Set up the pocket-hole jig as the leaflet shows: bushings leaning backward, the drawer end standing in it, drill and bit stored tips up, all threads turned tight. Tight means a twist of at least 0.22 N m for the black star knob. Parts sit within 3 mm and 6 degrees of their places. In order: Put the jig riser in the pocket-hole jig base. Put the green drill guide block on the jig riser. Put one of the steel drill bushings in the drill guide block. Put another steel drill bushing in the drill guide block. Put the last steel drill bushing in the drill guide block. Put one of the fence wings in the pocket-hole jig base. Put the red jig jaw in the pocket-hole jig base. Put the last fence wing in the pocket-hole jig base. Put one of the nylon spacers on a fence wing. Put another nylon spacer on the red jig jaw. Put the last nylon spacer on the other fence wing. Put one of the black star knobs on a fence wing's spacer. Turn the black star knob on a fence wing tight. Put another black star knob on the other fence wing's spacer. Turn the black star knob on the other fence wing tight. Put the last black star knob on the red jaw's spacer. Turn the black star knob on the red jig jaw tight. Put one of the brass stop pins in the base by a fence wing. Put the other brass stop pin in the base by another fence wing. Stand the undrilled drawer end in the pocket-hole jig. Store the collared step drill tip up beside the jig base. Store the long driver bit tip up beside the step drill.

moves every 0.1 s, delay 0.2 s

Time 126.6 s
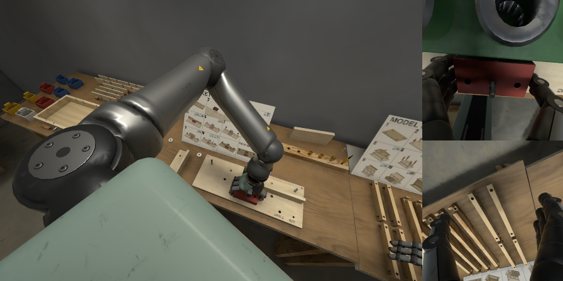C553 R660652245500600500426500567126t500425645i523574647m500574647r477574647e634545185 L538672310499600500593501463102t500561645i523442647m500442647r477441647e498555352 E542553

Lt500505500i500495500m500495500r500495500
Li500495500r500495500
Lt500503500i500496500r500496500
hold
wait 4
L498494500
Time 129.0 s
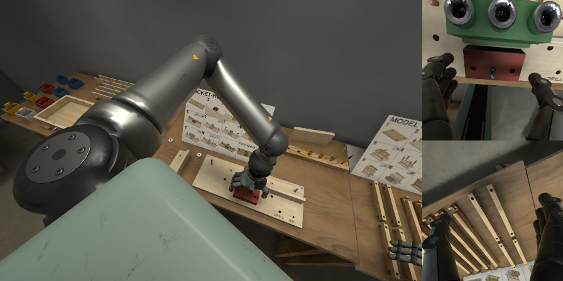C553 R660652245500600500426500567126t500425645i523574647m500574647r477574647e634545185 L538662310499600500593501463111t500566645i523436647m500437647r477436647e496549353 E542553

L479480508500492500500t500489500i500509500m500509500r500509500
L477490508500484500500t500490500i500510500m500511500r500510500
L480496508500480500500i500510500m500511500r500510500
L483499508500478500500t500495500i500510500m500511500r500510500e482501505
L484501508500478500500t500495500i500510500m500504500r500510500e484499504
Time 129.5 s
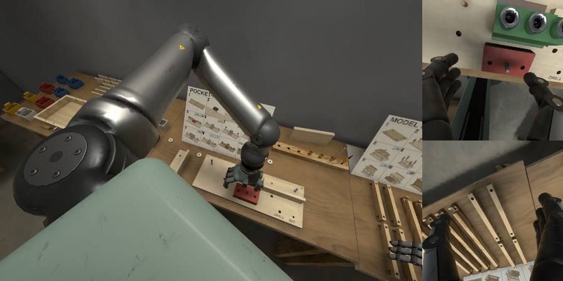C553 R660652245500600500426500567126t500425645i523574647m500574647r477574647e634545185 L530655313499600500597501475094t500557645i523444647m500445647r477444647e486544356 E542553

L484501508500478500500t500494500i500503500m500504500r500503500e482502504
L484501507500478500500t500493500i500504500m500504500r500504500e481504504
L483501508501477500500t500501500i500501500m500502500r500501500
L483502508501478500500t500494500i500506499m500506500r500506499
L483503508500478500500t500500499i500501500m500501500r500501500
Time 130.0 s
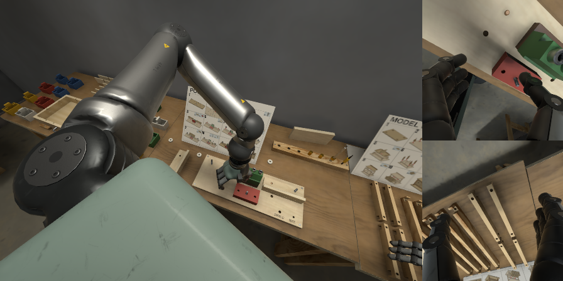C553 R660652245500600500426500567126t500425645i523574647m500574647r477574647e634545184 L522655317499600500599501517077t500550645i523454647m500455647r477454647e475544359 E542553

L485502508500478500500t500496500i500501500r500501500
L485502509500478500500t500495500i500502500m500502500r500503500
L484502508500478500500t500488499i500507499m500506499r500507499
L484503508500477500500t500499500i500500499m500499500r500500499e482502501
L484503508501478500500t500501500i500498500m500498500r500498500e484501500
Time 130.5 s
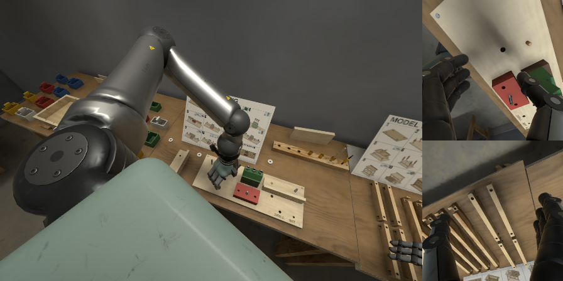C553 R660651245500600500426500567126t500425645i523574647m500574647r477574647e634545184 L514656322499600500583501556071t500546645i523457647m500458647r477457647e464547360 E542553

L484503508501478500500e482503499
L485503508500478500500e480505499
L485502508500478500500e481502499
L484503508500478500500e479505499
L485504508500478500500e476512497
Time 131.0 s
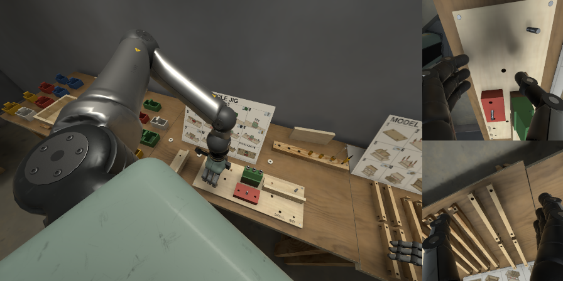C553 R660652245500600500426500567126t500425645i523574647m500574647r477574647e634545184 L506658327499600500552500586069t500544645i523457647m500458647r477458647e453549360 E542553

L484503508500478500500
L485502508501478499500
L485503508501478500500
L485503508500477500500
L484502508500478500500
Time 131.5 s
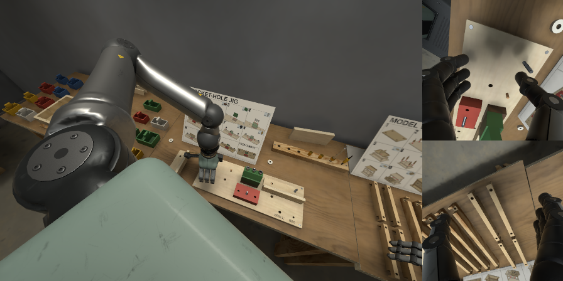C553 R660652245500600500426500567126t500425645i523574647m500574647r477574647e634545185 L498661331499600500512500599069t500544645i523457647m500458647r477458647e440553358 E542553

L484502508500478500500
L484502508500478499500
L484502507500478499500
L484502507500477500500
L485502508500477500500
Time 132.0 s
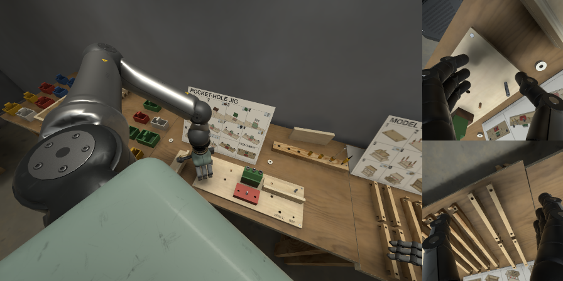C553 R660652245500600500426500567126t500425645i523574647m500574647r477574647e634545185 L489662336499600500469500595069t500544645i523457647m500458647r477458647e429554355 E542553

L484501508500478500500
L483501507500478500500
L484501506500478500500
L484500506500478500500
L484499507501478500500
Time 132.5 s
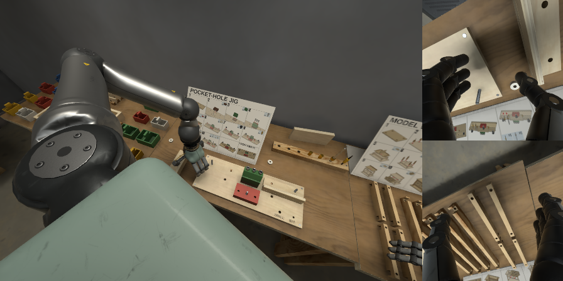C553 R660652245500600500426500567126t500425645i523574647m500574647r477574647e634545185 L481663340500600500432500573069t500544645i523457647m500458647r477458647e418555350 E542553

L482499507501479500500
L472497510500483500500
L462496512500489500500
L463501511500495500500
L472507508
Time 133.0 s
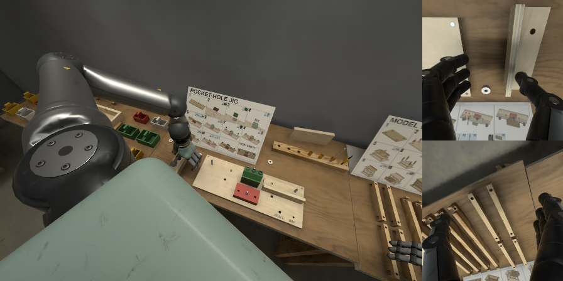C553 R660652245500600500426500567126t500425645i523574647m500574647r477574647e634545185 L471663345499600500409499542069t500544645i523457647m500458647r477458647e407554342 E542553

L485507505
hold
hold
hold
hold
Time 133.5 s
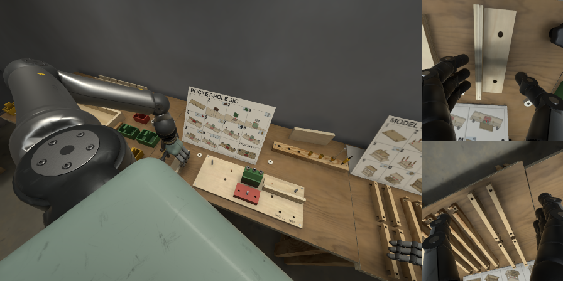C553 R660652245500600500426500567126t500425645i523574647m500574647r477574647e635545185 L459665349500600500407500538069t500544645i523457647m500458647r477458647e399554335 E542553

hold
hold
L500499499
hold
hold
